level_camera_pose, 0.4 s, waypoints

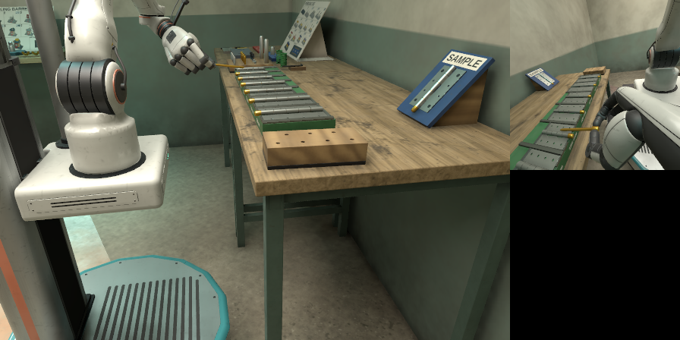R -136 213 1226, 73 68 7, 10 0 -100, 0, tips 24 51 154, 26 79 156, 9 64 89, -15 61 80, -31 60 72. Base. Camera 1118, -1 43 90, 100 2 0
R466553557573568507510500400000t500500500i500500500m500500500r500500500l500500500 B500500500

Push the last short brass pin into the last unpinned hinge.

R451560593581557510512500401000t503512494i502488494l501500500
